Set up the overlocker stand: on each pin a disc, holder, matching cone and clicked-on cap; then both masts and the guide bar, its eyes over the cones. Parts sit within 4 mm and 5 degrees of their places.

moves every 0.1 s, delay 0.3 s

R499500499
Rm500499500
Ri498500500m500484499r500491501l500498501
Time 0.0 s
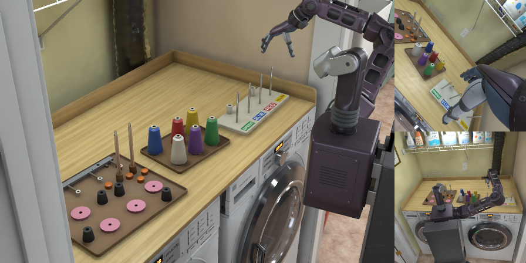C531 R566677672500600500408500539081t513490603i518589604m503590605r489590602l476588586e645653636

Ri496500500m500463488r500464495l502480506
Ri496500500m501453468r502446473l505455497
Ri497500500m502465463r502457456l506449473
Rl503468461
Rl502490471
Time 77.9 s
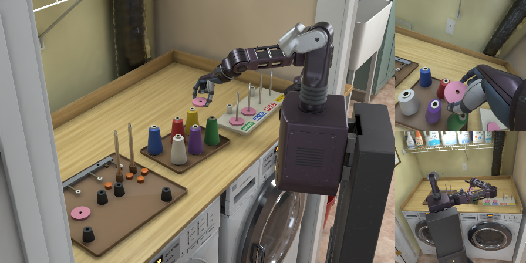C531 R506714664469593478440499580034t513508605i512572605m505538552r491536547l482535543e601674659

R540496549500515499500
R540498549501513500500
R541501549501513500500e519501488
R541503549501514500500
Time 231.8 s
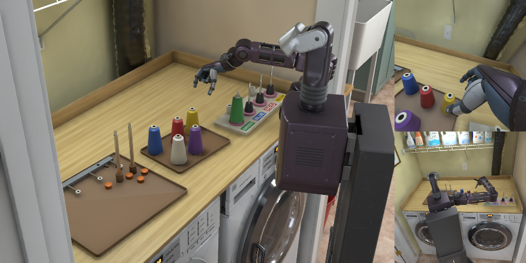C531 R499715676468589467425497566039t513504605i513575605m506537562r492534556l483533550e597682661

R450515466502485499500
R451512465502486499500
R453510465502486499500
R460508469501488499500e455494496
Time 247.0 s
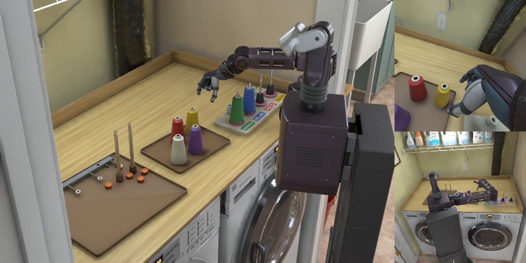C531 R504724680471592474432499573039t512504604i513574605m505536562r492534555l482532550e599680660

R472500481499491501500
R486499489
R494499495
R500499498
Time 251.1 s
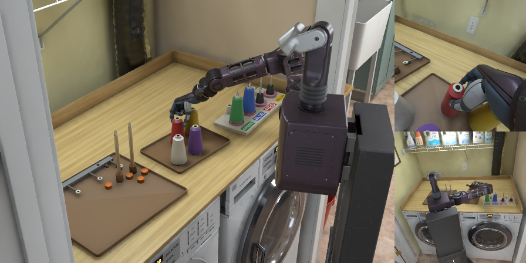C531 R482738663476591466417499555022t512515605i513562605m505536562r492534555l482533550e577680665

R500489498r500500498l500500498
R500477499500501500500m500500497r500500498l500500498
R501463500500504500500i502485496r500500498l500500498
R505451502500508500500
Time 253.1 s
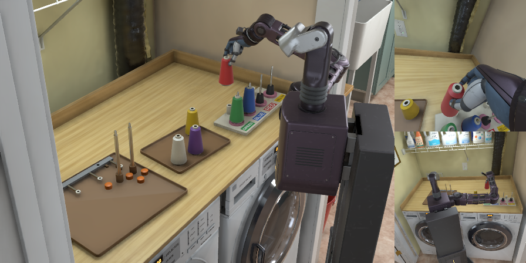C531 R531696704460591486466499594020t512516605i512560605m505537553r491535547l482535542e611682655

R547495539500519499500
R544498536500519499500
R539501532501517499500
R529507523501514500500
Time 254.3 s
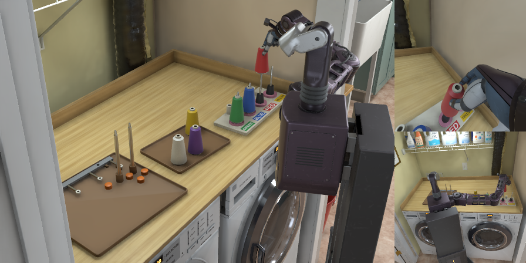C531 R562700731458591504506499600020t512516605i512560605m505537553r491535547l482535542e616681652

R498499498t500516496r500501500
hold
hold
R498499499
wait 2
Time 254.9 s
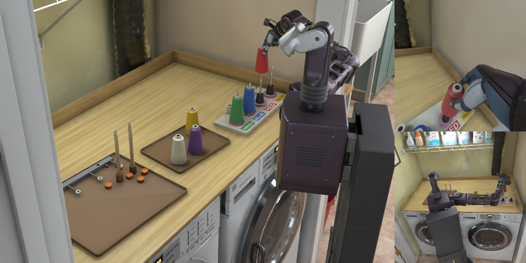C531 R561700731458591504506499600020t511516604i512560605m505537553r492536547l482535542e616681652

hold
hold
hold
hold
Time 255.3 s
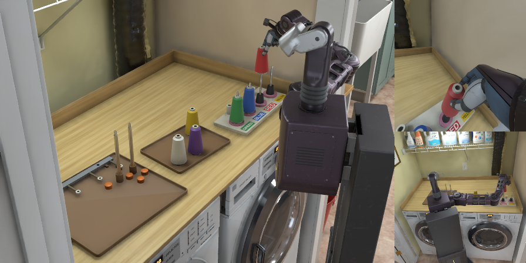C531 R561700731458591504506499600020t511516604i512560605m505537553r492536547l482535542e616681652

hold
R499500499
R499502500
R499505500
R499508499t502516497
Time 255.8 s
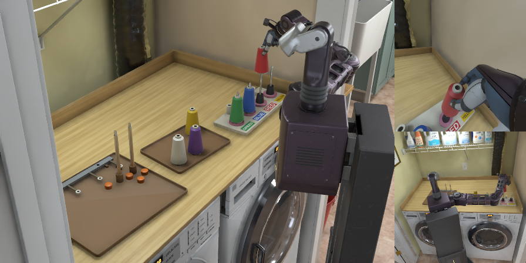C531 R561700731458591504506499600020t511516604i512560605m505537553r492536547l482535542e616681652

R500510498
R500511498
R500512499500500502500
R501515499
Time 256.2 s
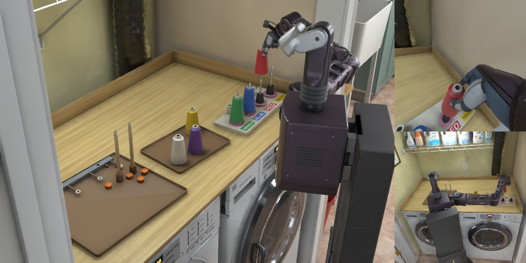C531 R561702731458591504506499600020t511516604i512560605m505537553r492536547l482535542e616681652

R501522499500500502500
R500529499e502512497
R499533498
R498534498
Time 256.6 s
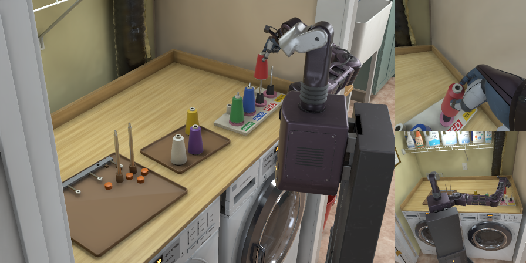C531 R562709731456590504506499600020t511516604i512560605m505537553r492536547l482535542e618683651

R499535498
R499534499
R499529499t503516497i502486497
R499523499
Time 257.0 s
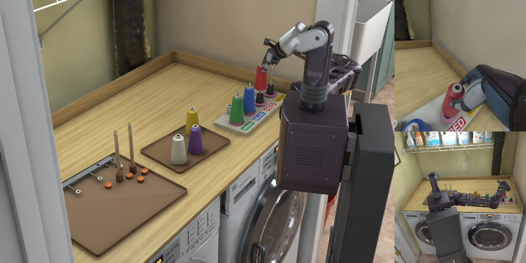C531 R562721731456590504506499600020t511516604i512560605m505537553r492536547l482535542e619687650

R499516498
R499511498
hold
R499501499
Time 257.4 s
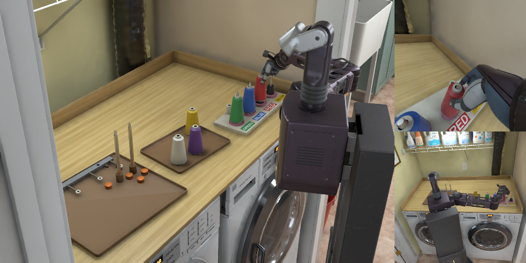C531 R562731731456590504506499600020t512517604i512561605m505537553r492536547l482535542e618689649

hold
R499500499
hold
Rt500508499i501492499
Rt499500500i500499500
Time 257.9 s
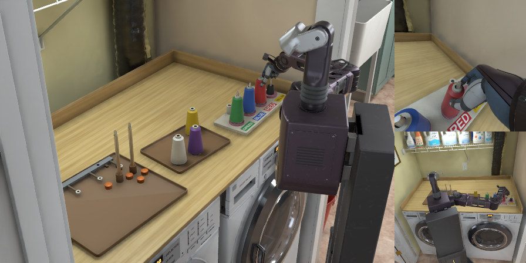C531 R562733731456590504506499600022t513515605i513562606m505537553r492536547l482535542e618689649

Rt500498500i500502500
Rt500496500i500504500
Rt500491500i500511500m500500502r500500501l500499501
Rt500488500i500513500m500500505r500499504l500498504
Rt500492500i500509500m500499506r500499503l500499503
Rm500499506r500499505l501499505
R499494499m500500504r500500503
R499484499m500500503
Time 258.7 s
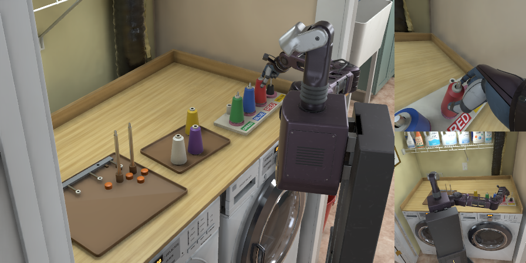C531 R562733731456590504506499600037t512505605i512574606m505537556r492535550l482534545e618689649

R497475497500499500500i500499500r500500502
R493472495500498500500l500500501
R484474489500495500500e498498502
R472478481500491500500r500499501l500500501
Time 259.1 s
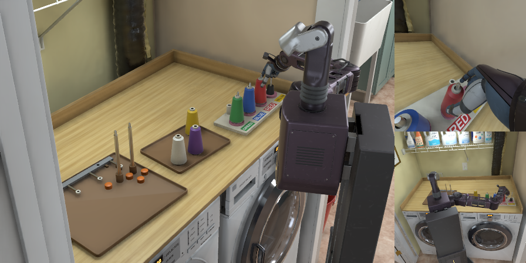C531 R562729731456590504506499600040t513503605i512575606m505536562r492535553l482533548e619688649

R461481473500488499500
R455482468501486499500
R451487466501485499500
R449494465500485500500
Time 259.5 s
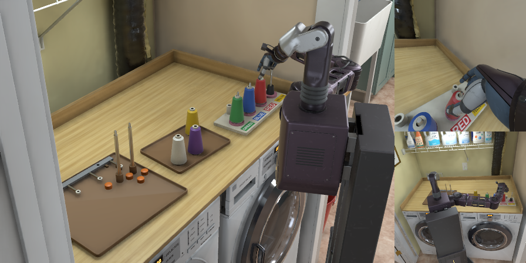C531 R556720726456590500498499600039t513503605i512574606m505536562r492534555l482533550e618687650

R449503466500484500500
R450510467500482500500
R451514467500481500500
R451516465500481499500e478500512
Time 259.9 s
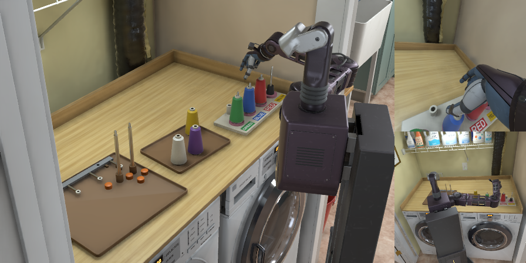C531 R538716714457590493480498598039t513503605i512574606m505536562r492534555l482533550e614685653

R452515463500483499500e476501512
R452512462500484500500
R454509462500484500500
R455507462501484500500
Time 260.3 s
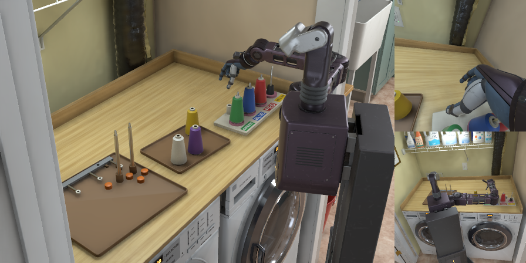C531 R520722701461591483457498590039t513503605i512574606m505536562r492534555l482533550e607684657

R462505467501486500500
R471503474500490500500
R482502483
R492501491500498500500
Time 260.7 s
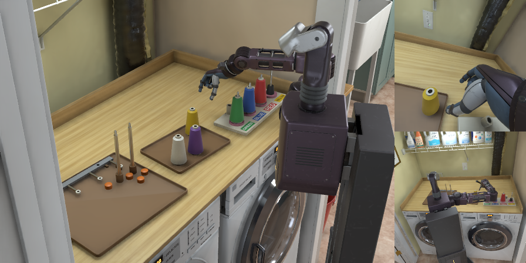C531 R503725687466591476439498579039t513503605i512574606m505536562r492534555l482533550e597682661

hold
hold
hold
hold
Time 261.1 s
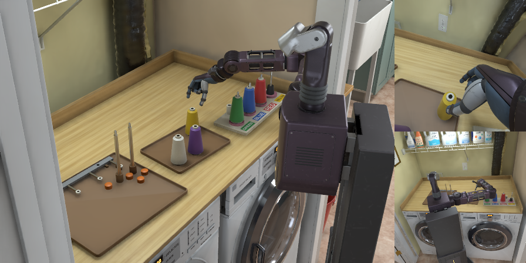C531 R497726682467591474434498575039t513503605i512574606m505536562r492534555l482533550e593681662

hold
R501500500
hold
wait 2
R499499498
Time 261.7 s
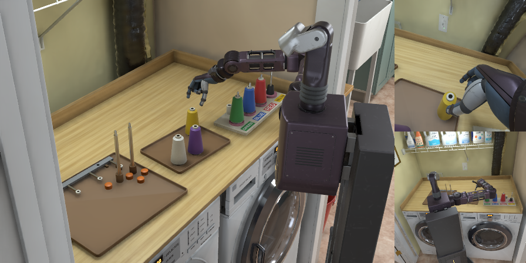C531 R497726682467591474434498575039t513503605i512574606m505536562r492534555l482533550e593682662

hold
hold
hold
hold
R498509497
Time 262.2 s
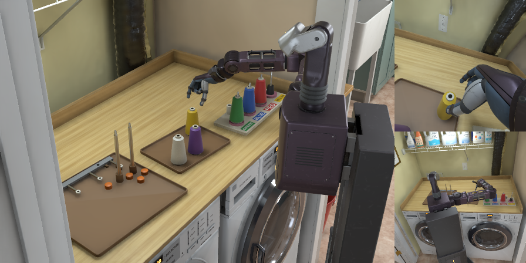C531 R497726682467591474434498575039t513503605i512574606m505536562r492534555l482533550e593681662

R496518496499500500500
R495526494
R494526495
R495522495
R497516496
R499508497
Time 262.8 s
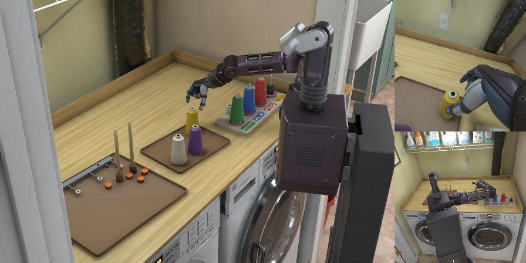C531 R496732681467591473434498575039t513503605i512574606m505536562r492534555l482533550e592681662

R499503498
hold
hold
Rm500500502
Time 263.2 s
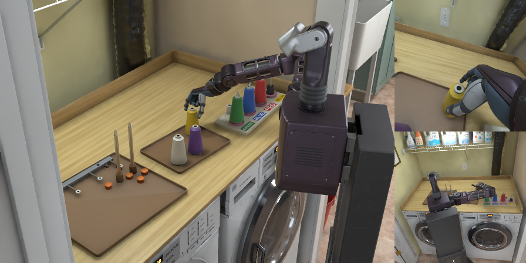C531 R495738680467591473434498575039t513503605i512574606m505536561r492534555l482533550e589681663

Rt500504500i500497500
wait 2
Rt500503500i500497500
Rt500503500
Rt500503500i500497500
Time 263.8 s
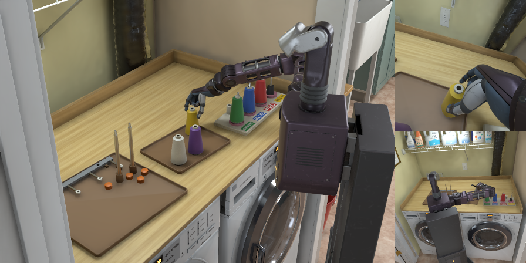C531 R495738680467591473434498575034t513507605i512571606m505536561r492534555l482533550e589681663

Rt500503500i500496500
Rt500504500
Rt500504500i500495500
Rt500504500i500495500
Rt500504500i500494500
Rt500504500i500493500
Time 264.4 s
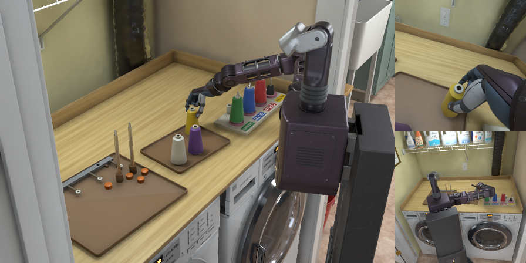C531 R495738680467591473434498575028t513511605i513567606m505536561r492534555l482533550e589681663

Rt500505500i500498500
Rt500505499i501493498m500501501
Rt501510498i502488497m500501499r500500498l500500498
Rt501515496i502483495m500500497
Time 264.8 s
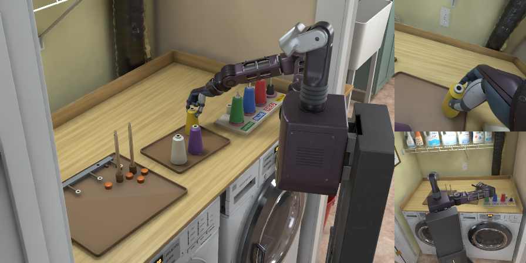C531 R495738680467591473434498575021t513516605i513562606m505536561r492534555l482533550e589681663

R500497499t501515497i502484496r500500497l501500498
R500490499i502484496m500500497l501500498
R504483502500501500500t501515497r500500498
R511479508500503500500m500500497r500500498l500500498
R522477517500507500500
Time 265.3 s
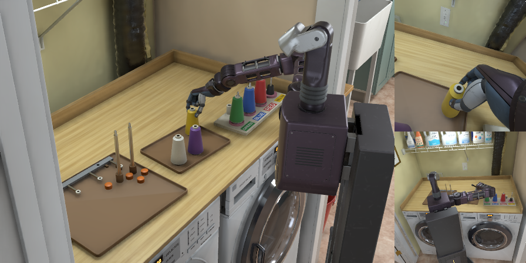C531 R495737680467591473434499575020t513516604i513560605m505536558r492534552l482533547e589681663

R533476526500512500500m500500498r500500498l500500498e526506492
R540475532500516500500e529508490
R542474534500518500500m500501498r500500498l500501498e528509489
R542472535500519499500
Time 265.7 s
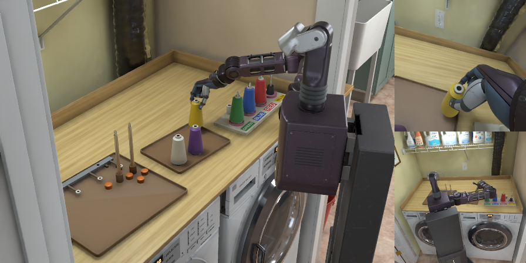C531 R500731684466591475438499579020t513516604i514560605m505537555r492534551l482533546e593681662

R541472535500517499500
R539471535500515500500r500501499l500501499
R539470536500515500500
R538468535501516500500
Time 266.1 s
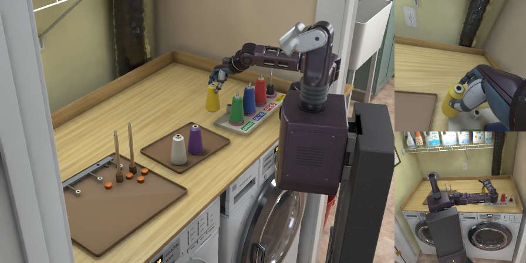C531 R517719700461591484460499592020t513516604i514560605m505538553r492534548l482534543e606684657

R538467536501518499500
R538469535501519499500t502516497r499501499e500499500
R539472536500519500500
R541476537500518500500
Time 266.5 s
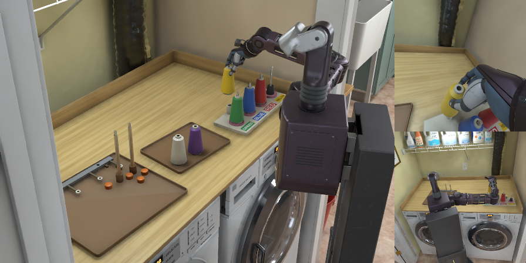C531 R530709712459591491477499597020t513516604i514560605m505538553r492534548l482535543e609684656

R543481538500516500500
R545487537501515499500
R546494537501516499500
R546500536501517499500
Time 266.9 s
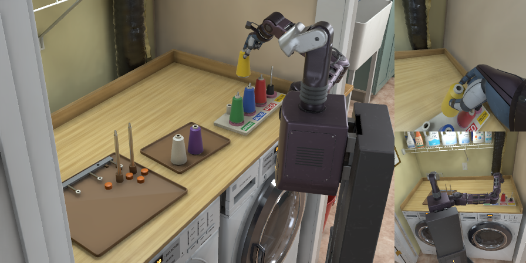C531 R547699729458591501503500600020t513516605i514560605m505538553r491535547l482535543e609682656

R545505534500516499500
R539506529501513499500
R529505521501509499500
R517503512501505500500
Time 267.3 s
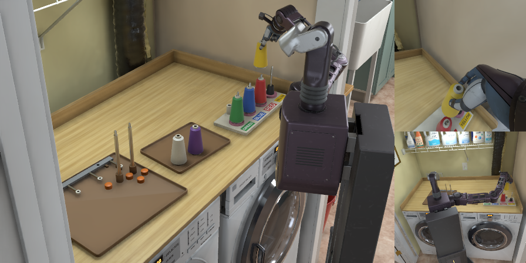C531 R565698743459591510523500597020t513516605i514560605m505538553r491535547l482535543e607680657

R508501505
hold
hold
hold
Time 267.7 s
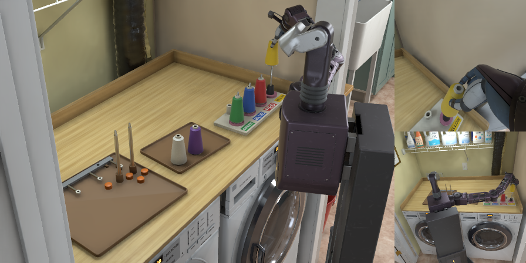C531 R574700749460591513531500595020t513516605i514560605m505538553r491535547l482535543e605680658

hold
hold
R497498498
hold
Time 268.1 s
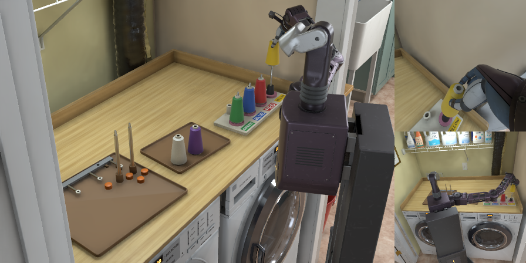C531 R574700749460591514531499595020t513516605i514560605m505538553r491535547l482535543e604680658

hold
hold
hold
hold
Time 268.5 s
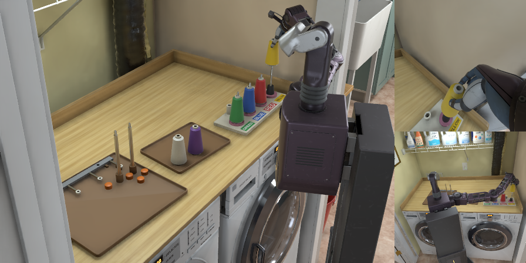C531 R573700749460591514531499595020t513516605i514560605m505538553r491535547l482535543e604680658

hold
hold
hold
R501501499
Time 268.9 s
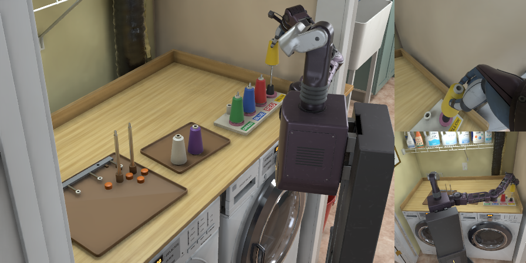C531 R573700749460591514531499595020t513516605i514560605m505538553r491535547l482535543e604680658

R502503500
R502506500
R500507499
R498509498500500499500
R498510498
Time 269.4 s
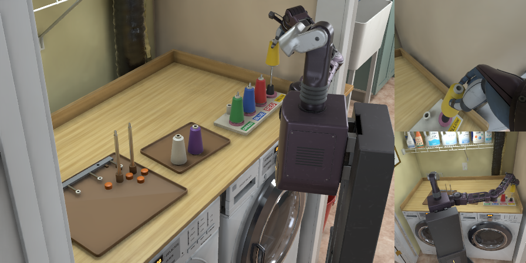C531 R574701750460591514531499595020t513516605i514560605m505538553r491535547l482535543e604680658

R498513498
R499516498500500499500
R499523498e501510498
R498529498
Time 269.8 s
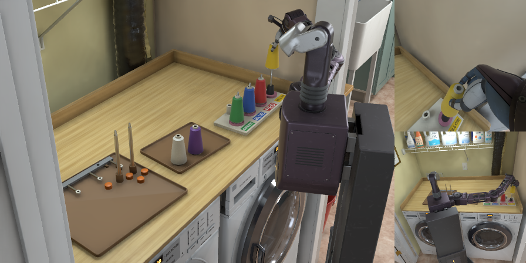C531 R574705750461591514531499595020t513516605i514560605m505538553r491535547l482535543e605681658

R498533498t503516497i501485497r500501500
R499533498
R500533498
R499532498
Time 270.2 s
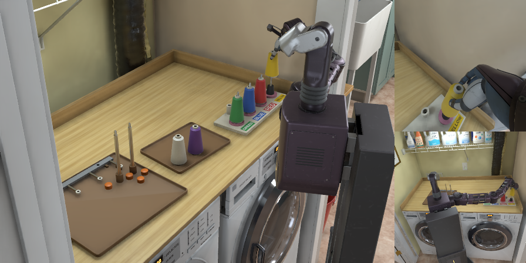C531 R574716750462591514531499595020t514516605i513560605m505538553r491535547l482535543e606684657

R499527498
R499521498t500515497i502484496
R499514498
R499510498
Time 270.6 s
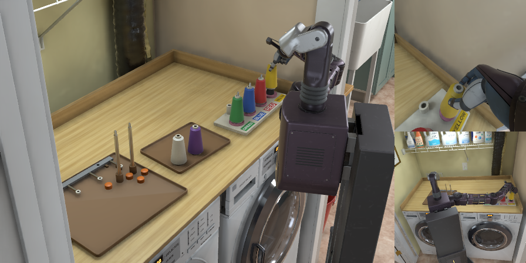C531 R574728750462591514531499595020t515517605i513560606m505538553r491536547l482535543e607687657

R499505498
hold
Rt499515496
hold
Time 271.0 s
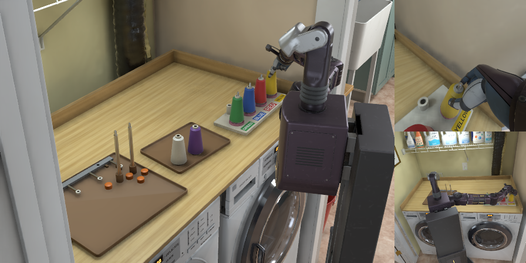C531 R574732750462591514531499595020t515516605i513560606m505538553r491536547l482535543e606688657

hold
hold
Rt500508499i501492499
Rt501500500i500500501
